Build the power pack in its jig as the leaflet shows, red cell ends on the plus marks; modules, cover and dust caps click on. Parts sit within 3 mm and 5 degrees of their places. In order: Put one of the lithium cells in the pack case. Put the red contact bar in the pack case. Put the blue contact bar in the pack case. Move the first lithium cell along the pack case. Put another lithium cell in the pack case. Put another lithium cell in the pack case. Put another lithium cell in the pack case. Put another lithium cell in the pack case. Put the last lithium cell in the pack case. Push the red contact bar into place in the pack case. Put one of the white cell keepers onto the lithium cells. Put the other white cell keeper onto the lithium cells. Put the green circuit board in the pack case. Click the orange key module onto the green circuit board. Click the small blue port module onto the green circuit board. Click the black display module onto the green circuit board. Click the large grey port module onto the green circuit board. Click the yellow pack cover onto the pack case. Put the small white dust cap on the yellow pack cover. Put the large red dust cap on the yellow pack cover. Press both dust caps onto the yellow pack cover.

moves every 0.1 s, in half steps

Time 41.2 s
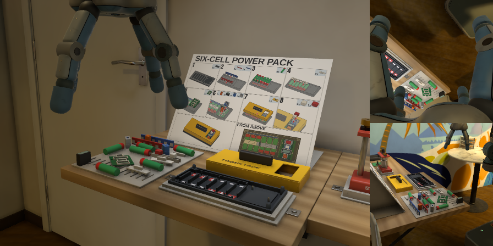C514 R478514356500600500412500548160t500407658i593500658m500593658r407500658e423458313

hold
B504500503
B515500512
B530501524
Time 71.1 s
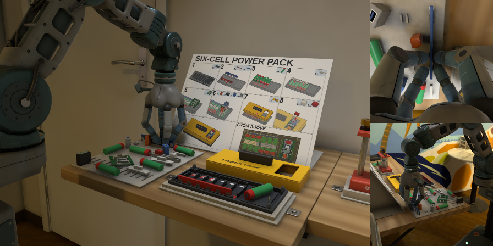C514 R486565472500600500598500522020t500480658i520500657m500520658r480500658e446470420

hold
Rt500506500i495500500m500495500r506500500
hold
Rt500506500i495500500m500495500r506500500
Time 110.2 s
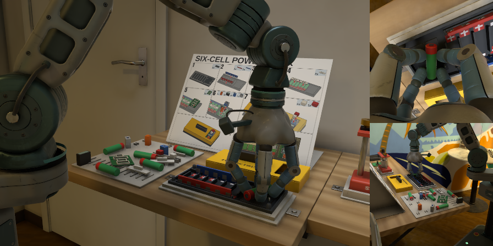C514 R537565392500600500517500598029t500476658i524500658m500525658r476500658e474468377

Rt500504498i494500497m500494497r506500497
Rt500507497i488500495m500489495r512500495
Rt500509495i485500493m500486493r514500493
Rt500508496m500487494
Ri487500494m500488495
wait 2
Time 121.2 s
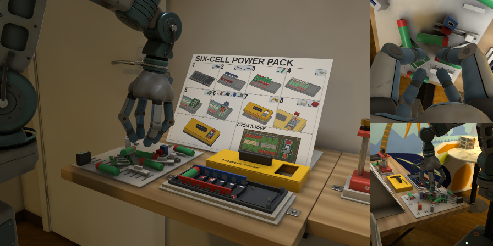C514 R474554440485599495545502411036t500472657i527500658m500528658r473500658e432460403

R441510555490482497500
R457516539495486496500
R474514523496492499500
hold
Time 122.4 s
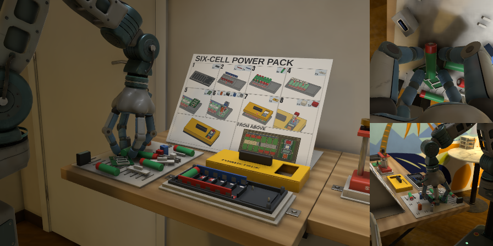C514 R464566449488599489553497415041t500470657i529500657m500530658r470500657e430463412

hold
Rt500505500i497500501m500495500r505500500
hold
Rt500505500i497500501m500495500
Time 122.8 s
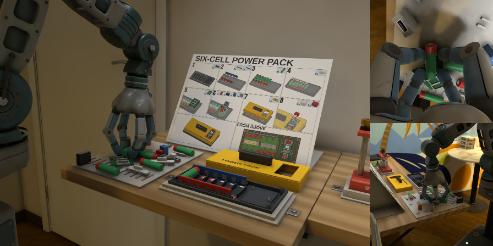C514 R464566449488599489553497415034t500474657i528500657m500527658r473500657e430463412

Rt500505500i496500500m500495500r505500500
Rt500505500i495500500m500494500r505500500
R497504497t500500499i495500500m500499500r499500500
Rt500502499i497500499m500496498r503500499
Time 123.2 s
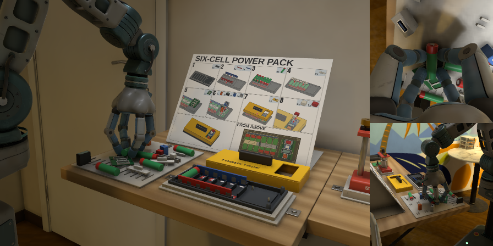C514 R464566449488599490553497415028t500477658i526500658m500524659r476500658e430463412

Rt500506497i493500496m500491495r509500496
Rt500509496i488500494m500486493r514500494
Rt500509496i487500494m500486493r514500493
Ri488500495m500487494r514500494
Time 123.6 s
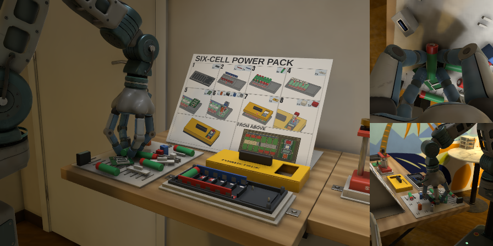C514 R464566449488599489553497415025t500478657i524500656m500522657r477500657e430463412

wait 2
R500498500
R500494500
R500488500
R500486500
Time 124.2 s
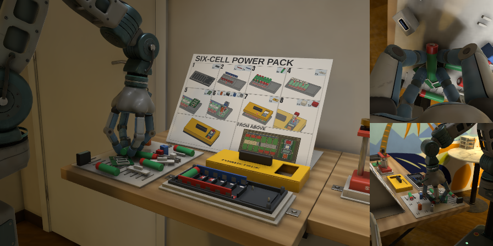C514 R464565449487599489553497415025t500478657i524500656m500522657r477500657e430463412

R500490500
hold
hold
hold
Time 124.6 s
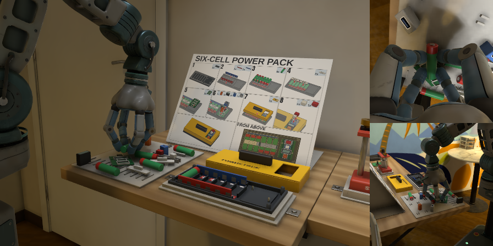C514 R464564449488599489553497415025t500478657i524500656m500522657r477500657e429462411

R509484492500502500500
R520468481502504501500
R541470460505510504500
R562482439508514507500
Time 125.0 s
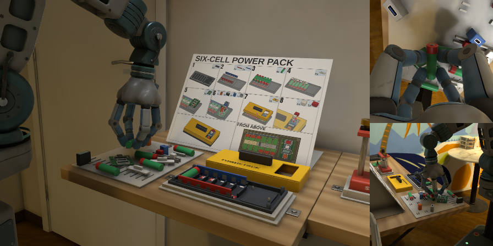C514 R470559443486599492549500413025t500478657i524500656m500522657r477500657e430461407

R580494424508518507500
R588498418510520507500
R588500416511520505500
R588500416511520505500
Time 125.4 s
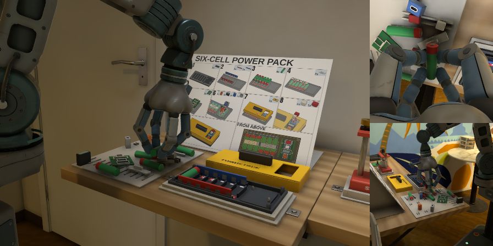C514 R486558428481598501537508408025t500478657i524500656m500522657r477500657e441461399

R585500419511518505500
R580502424511518505500
R568504435510516503500i489499496m499487495r514499494
R554508447508514502500
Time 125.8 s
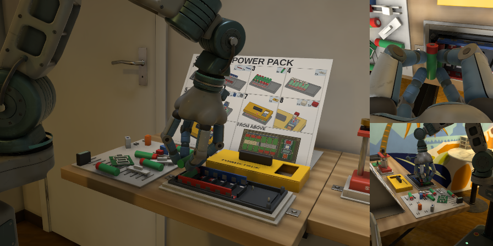C514 R504559412478597512523517404025t500478657i524500657m500523657r477500657e455464390

R538516465
R523520480502504501500i489499495m499487494r514499493
R509514492i489499495m499487494r514499493
Rt500505498i493499497m499491496r510499495
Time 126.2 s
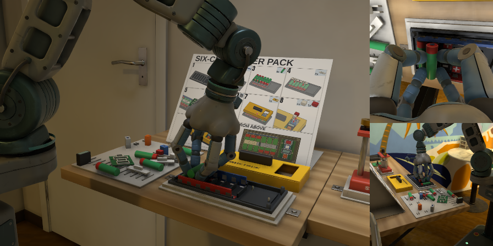C514 R508562408478596514521518404025t500478657i524500657m500522657r478500657e461466387

Ri493499497m499491496
Ri493499497m499491496r510499495
Ri493499497m499491496
R500506500i493499497m499491496r510499496
R498512499t500504499i494499498m499493497r508499497
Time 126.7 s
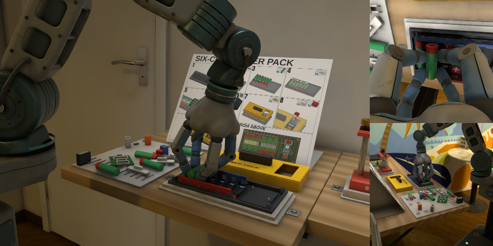C514 R508563408478597514521518404025t500478657i524500657m500523657r477500657e461466387

Rt500501499i498500499m500498499r503500499
Rt500499500i501500500m500501500r499500500
R499504502500500500500t500497500i503500500m500503500r497500500
hold
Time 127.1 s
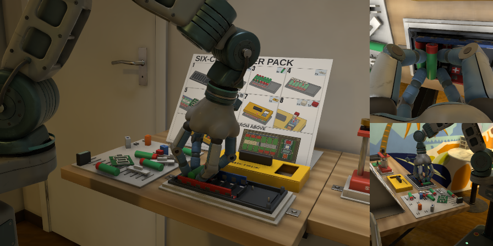C514 R508563408478597514521519404030t500476657i526500656m500526658r476500657e461466387

hold
hold
R500500500i502500501r497500501
R501496498t500498501i503500501
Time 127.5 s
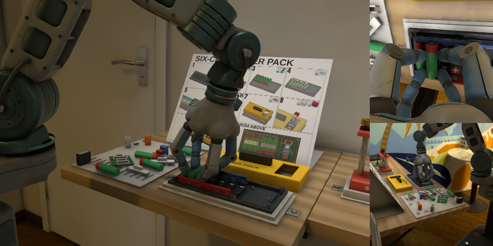C514 R508563408478597514521519404031t500476656i527500657m500526657r475500656e461466387

hold
R500496500t500499500i499500500m500501500r499500500
Rt500499500
Rt500499500i499500500
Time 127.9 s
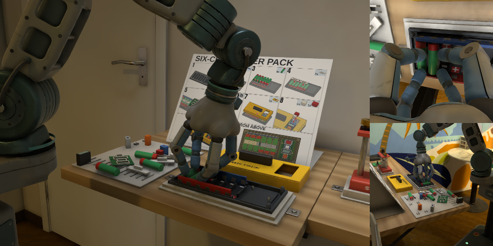C514 R508562408478597514521518404034t500474657i527500657m500527657r473500657e461466387

Rt500499500
hold
R498498499t500499500
R491486502499492498500
R477470506499482496500i501500500m500501500r499500500
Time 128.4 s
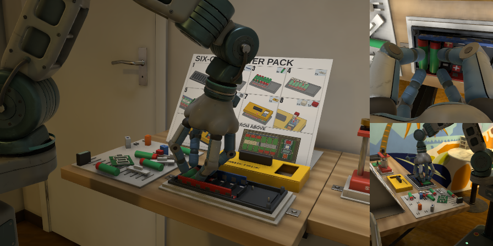C514 R507561408479597513525518405035t500473657i527500657m500527657r473500657e460465387

R452468515498460493500
R429476520495442490500
R412486528494428486500
R404494527496420484500
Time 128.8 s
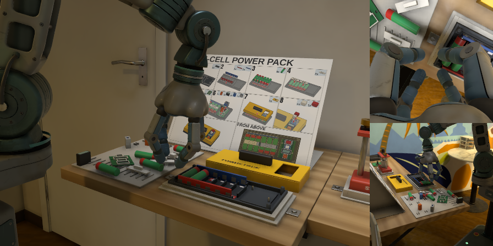C514 R492556412484599502564512424036t500472657i528500657m500528658r472500657e443460391

R400498526499418483500
R400500526501420484500
R402500527503422484500e392498469
R407500524504426487500e401506460
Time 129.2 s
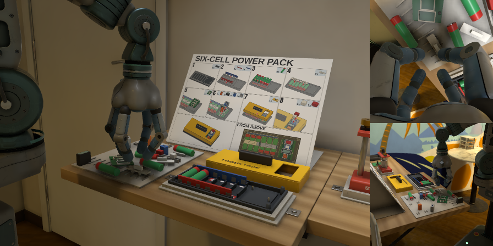C514 R471556417498600498596502473036t500472657i528500657m500528658r472500657e419458388

R419502519507434490500e417510458
R430504516507444492500e431512465
R448508513506456495500e441508495
R461510511505468497500e446500525
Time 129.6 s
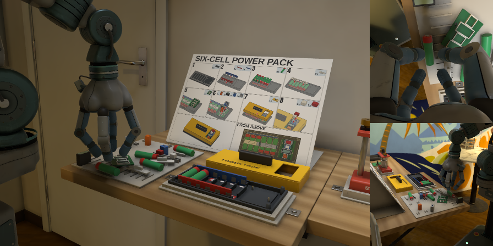C514 R458557420503600504599496511036t500472657i528500657m500528658r472500657e403460382

R477508506502484499500e465496527
hold
R501500498500500500500
hold
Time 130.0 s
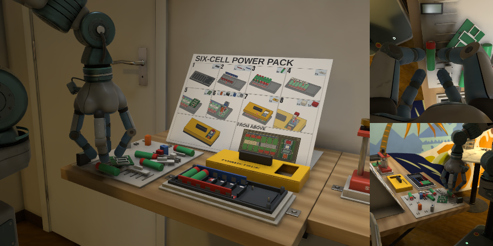C514 R456558421504600505599496515036t500472657i528500657m500528658r472500657e398460385

R499502502
R502520501499498502500e511494520
R502540501e520490537
R501544502500498500500e522490536
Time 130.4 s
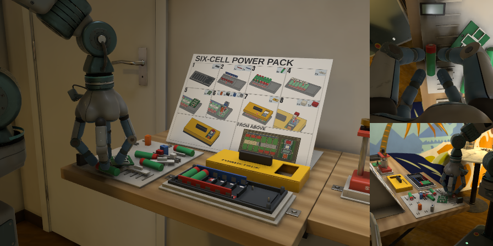C514 R456564421503600504599497517036t500472657i528500657m500528658r472500657e401459389

R500536500e519494527
R501522498
hold
Rt500504500i498500501m500495500r504500500
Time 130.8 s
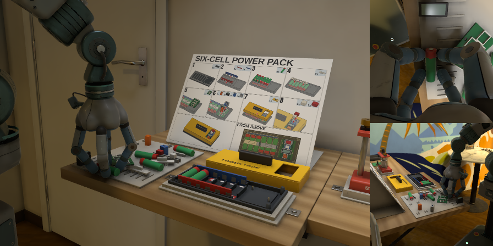C514 R456567421503600505598496517036t500472657i527500656m500528657r472500657e403458393

hold
Rt500499500m500495500
Ri497500501m500498500r504500501
Rm500500499r499500501
